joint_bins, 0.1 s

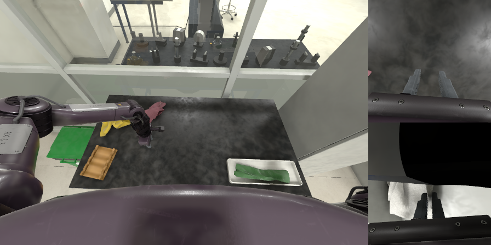R joints 16 56 -111 62 7 20 104, 110 -368 698, 0 43 -91, -3 -90 -43, 8. L joints 72 36 -113 85 -55 -12 47, 446 194 892, 0 0 -100, -100 3 0, 36. Torso joints 925. Base. Head 0 58. Camera 124 -1 1621, 53 0 -85, 0 -100 0

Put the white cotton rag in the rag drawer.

126 127 130 118 128 136 128 10 128 128 128 128 128 128 128 84 128 128 128 128 128 128
